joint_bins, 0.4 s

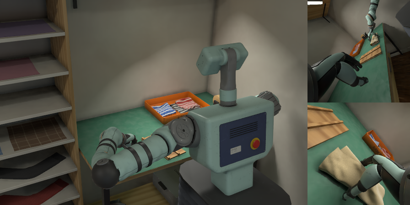R joints 57 61 -74 133 50 -96 119, 415 -160 20, 0 0 -100, 100 2 0, 81, tips 13 -11 103, 17 87 105, 3 89 106. L joints -36 79 29 137 121 -40 -32, 325 287 142, 18 -25 -95, -56 77 -31, 30, tips 13 -18 105, 18 -60 106, 4 -60 105. Torso joints 196. Base. Camera -845 845 1013, 78 -44 -44, -48 -87 2

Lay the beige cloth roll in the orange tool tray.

127 127 127 126 125 130 127 255 128 128 128 128 128 128 128 128 128 128 128 128 128 128 128 128 94 128 128 128 128 128 128 128 128 128 128 128 128 128
